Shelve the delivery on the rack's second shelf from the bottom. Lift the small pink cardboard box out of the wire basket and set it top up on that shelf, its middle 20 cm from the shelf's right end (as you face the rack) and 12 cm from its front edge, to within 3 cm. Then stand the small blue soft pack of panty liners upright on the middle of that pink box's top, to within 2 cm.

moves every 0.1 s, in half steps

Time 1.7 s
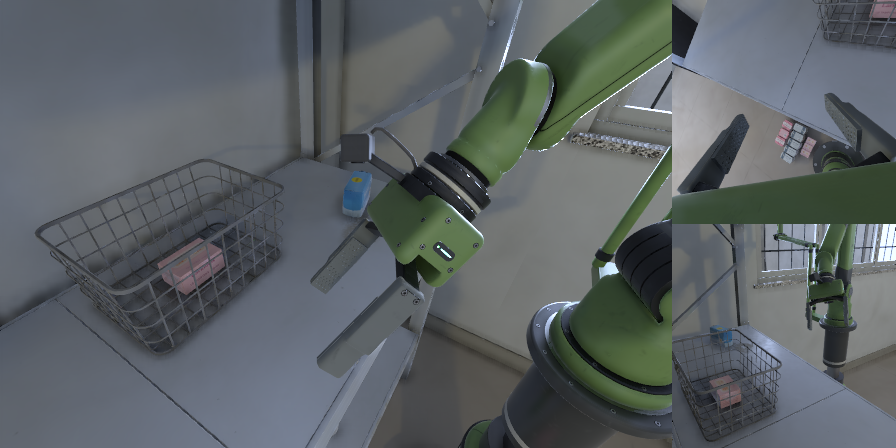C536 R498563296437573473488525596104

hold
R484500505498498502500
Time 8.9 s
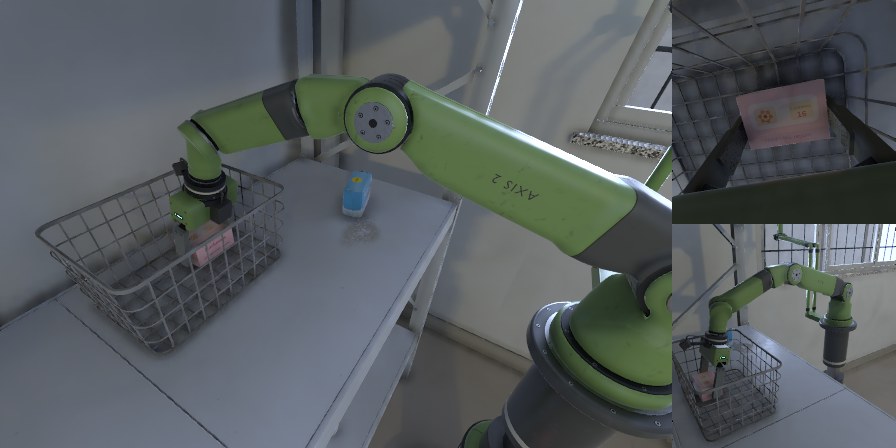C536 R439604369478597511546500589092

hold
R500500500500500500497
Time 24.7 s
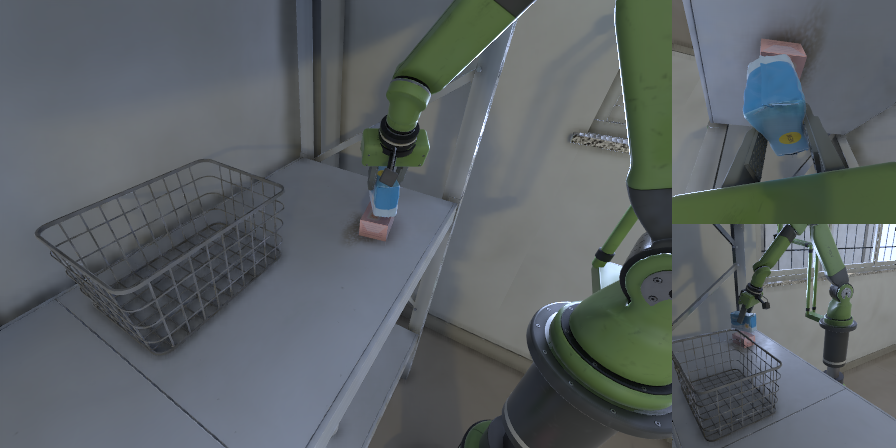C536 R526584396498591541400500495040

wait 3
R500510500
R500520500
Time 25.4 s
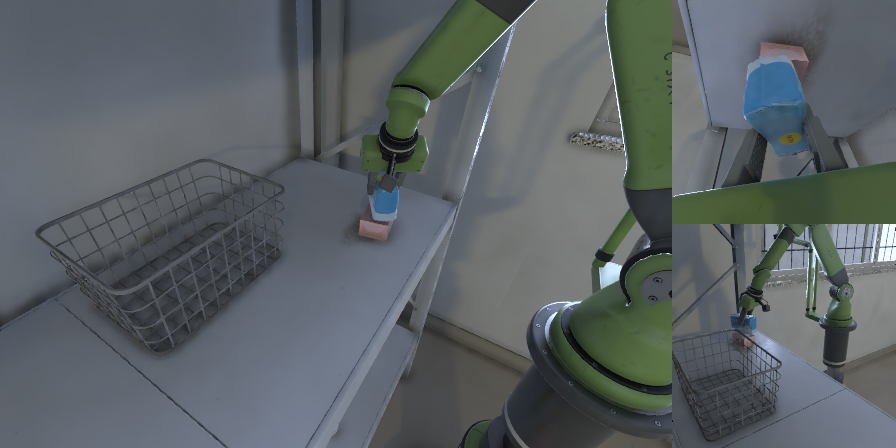C536 R526586396498591541400500495040

R500516500
R500512500
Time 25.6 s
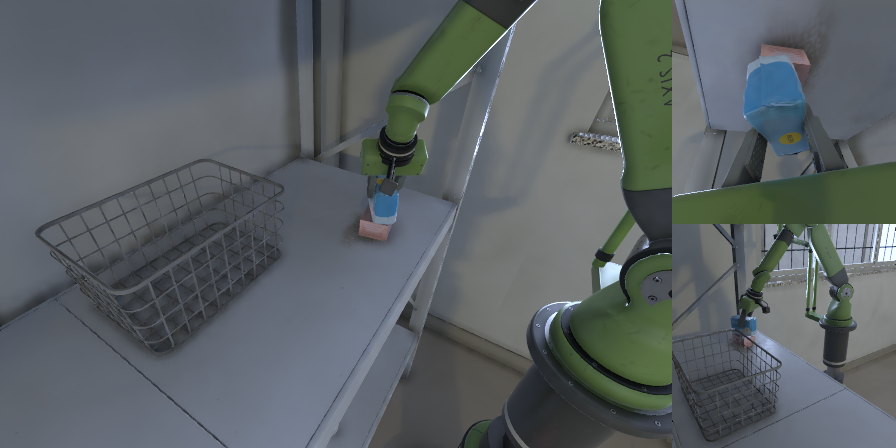C536 R526589396498591541400500494040

hold
hold
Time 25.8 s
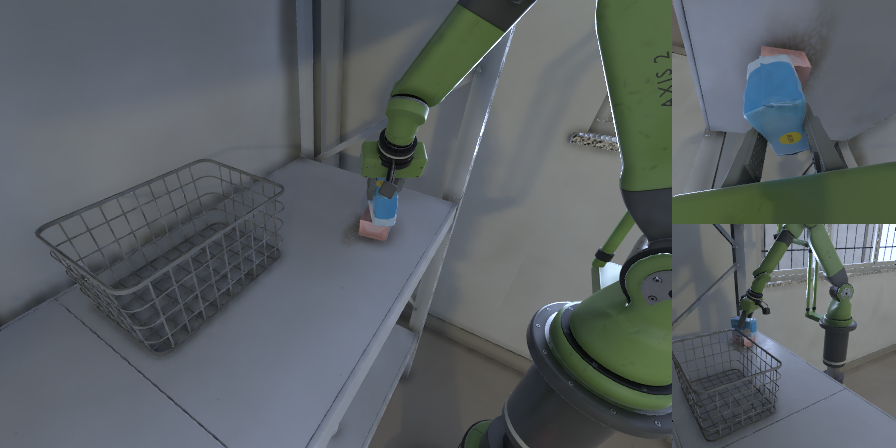C536 R526589396498591541400500494040

R500500500
hold
R500500500500500500540
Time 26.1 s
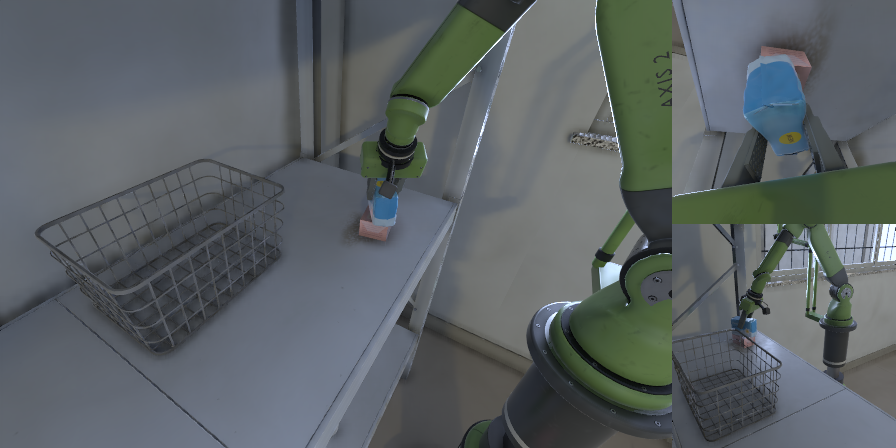C536 R526589396498591541400500494040

R500500500500500500540
R500500500500500500540
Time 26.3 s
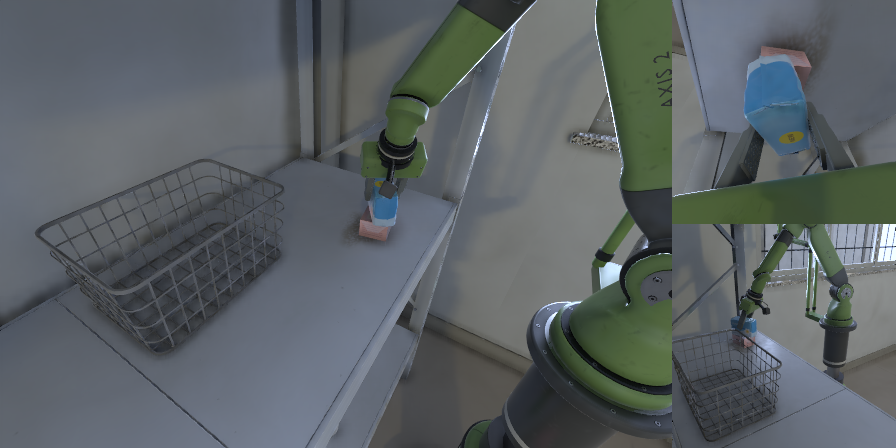C536 R526589396498591541400500494054

R500500500500500500536
hold
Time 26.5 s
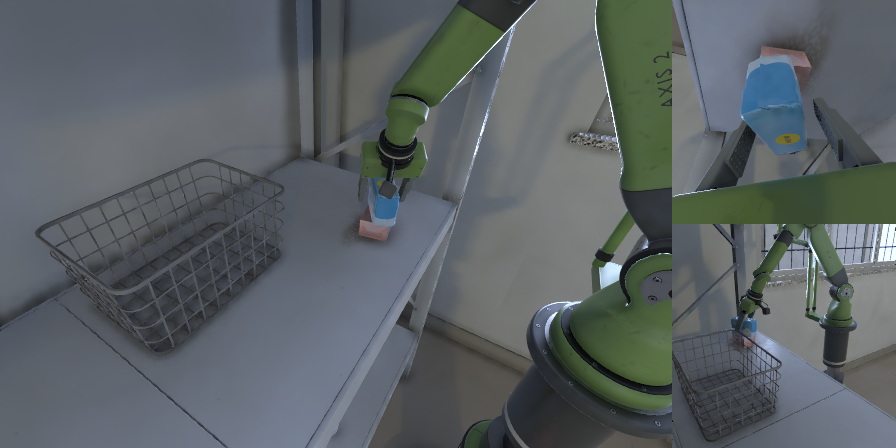C536 R526589396498591541400500494075

hold
R500496500
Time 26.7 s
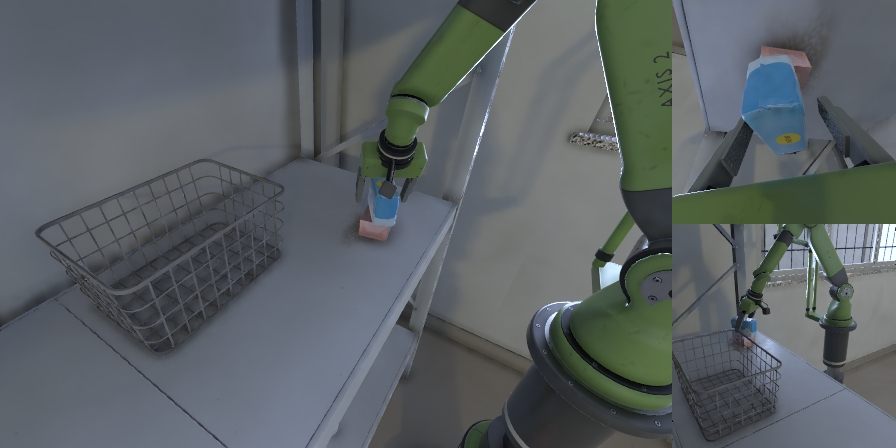C536 R526589396498591541400500494085

R500478494
R501456488
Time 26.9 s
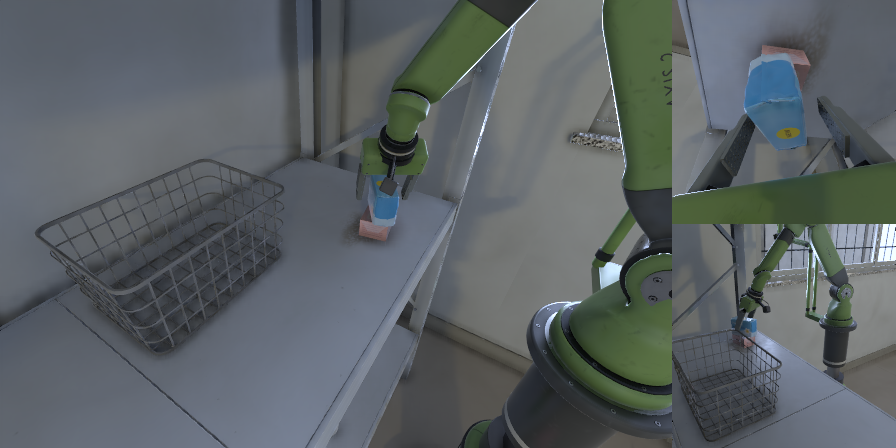C536 R526586395498591541400500494085

R502438478
R506428468500500502500
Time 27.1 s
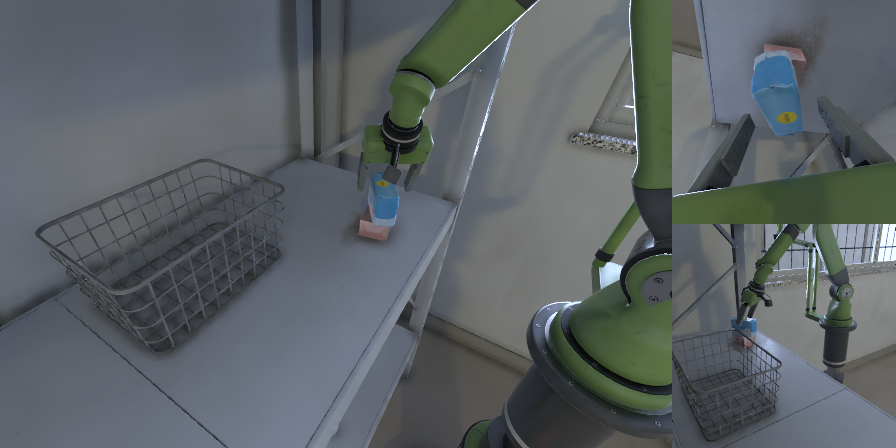C536 R526579392497591541400500494085

R515424453
R526430442
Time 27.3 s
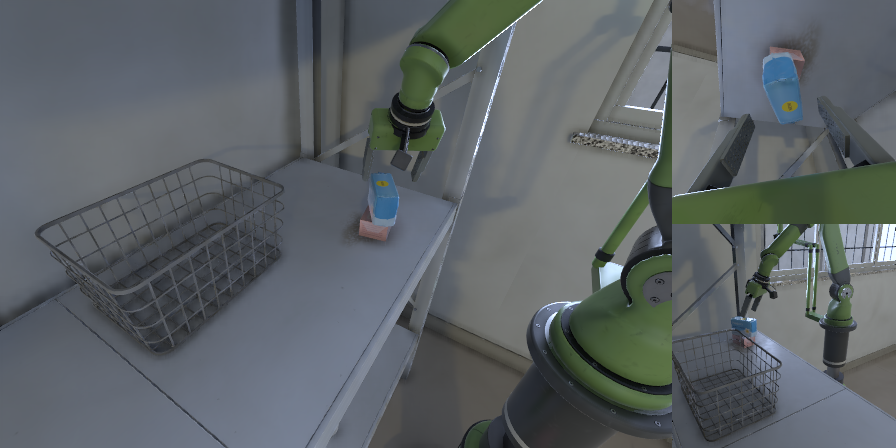C536 R528571387497591541400499494085

R540450439498500500500
R552470445
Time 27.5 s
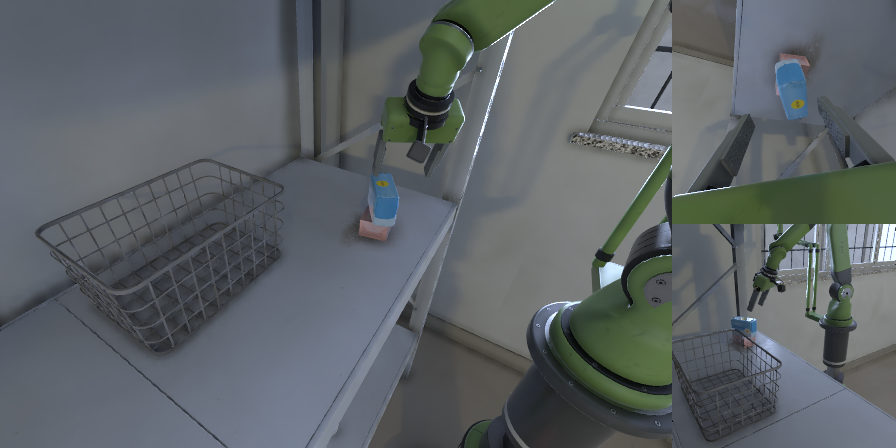C536 R531567382497591540400499494085

R551484457500500498500
R542492469
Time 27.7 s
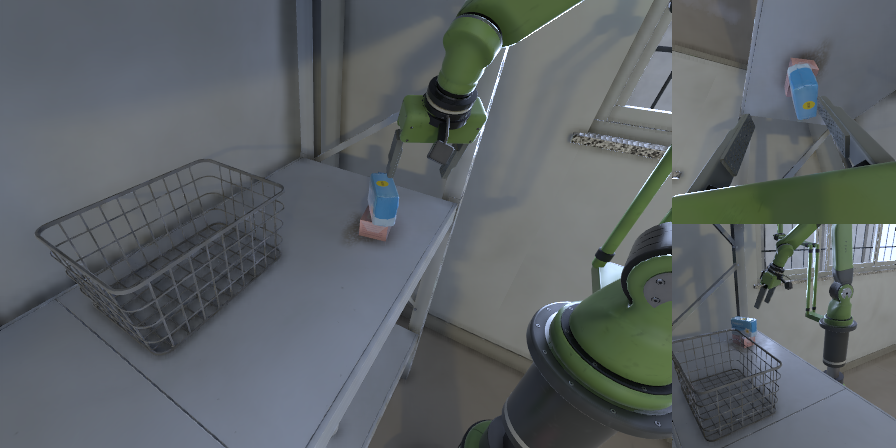C536 R538565376497591541400499494085

R523496484
R508498495
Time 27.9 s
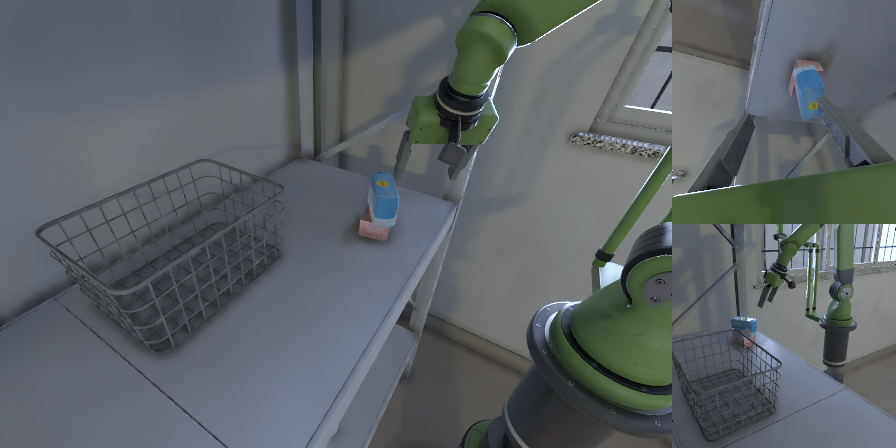C536 R540564375497591541400500494085

hold
hold
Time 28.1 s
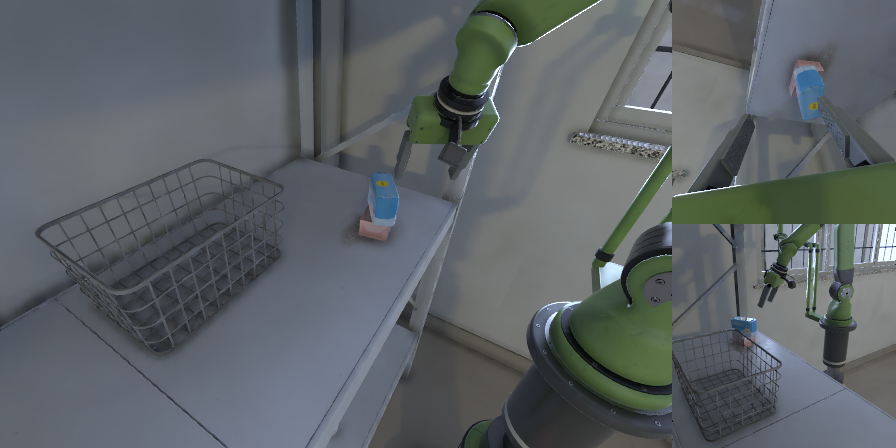C536 R540564375497591541400500494085

hold
hold
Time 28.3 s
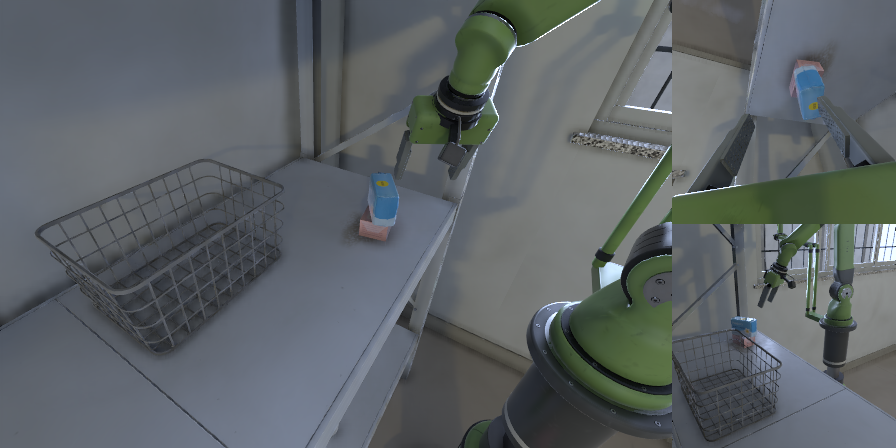C536 R540565375497591540400500494085

hold
hold
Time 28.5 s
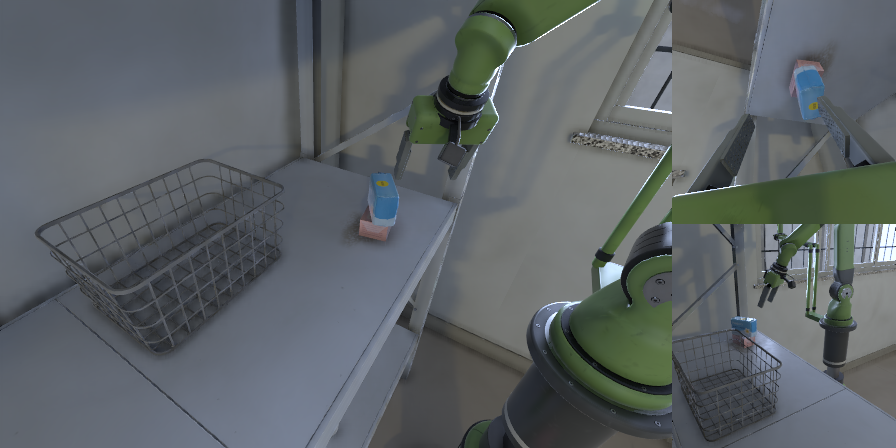C536 R540565375497591540400500494085

hold
hold
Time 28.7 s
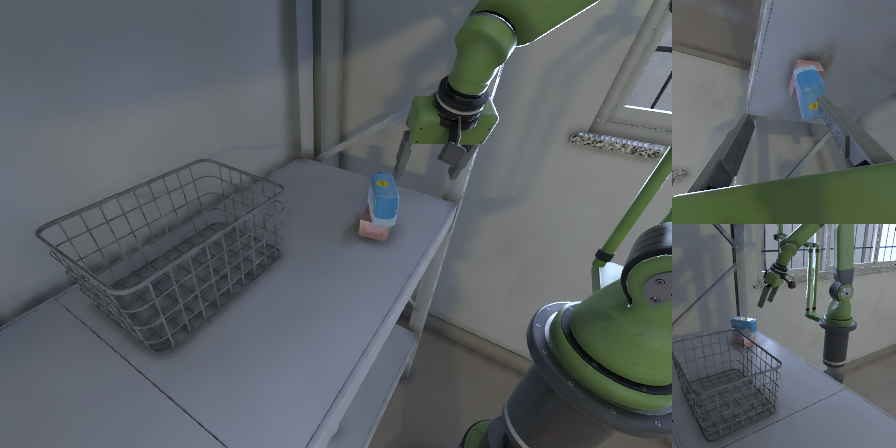C536 R540565375497591540400500494085

done
